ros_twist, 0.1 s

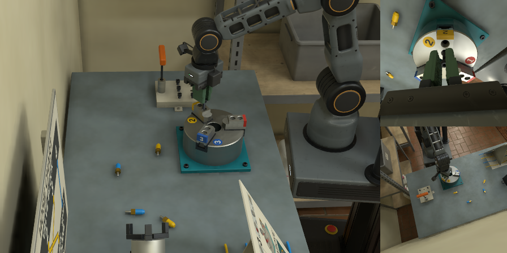R 448 76 153, 1 0 -100, -67 -74 -1, 11. Base. Camera 469 1470 1162, 0 -78 -63, -100 -4 5

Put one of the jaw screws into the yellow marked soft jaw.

twist: {linear: {x: 0.001, y: 0.001, z: -0.020}, angular: {x: 0.00, y: 0.00, z: 0.00}}
gripper: {position: 0.000}
cmd_vel: {linear: {x: 0.000, y: 0.000}, angular: {z: 0.00}}
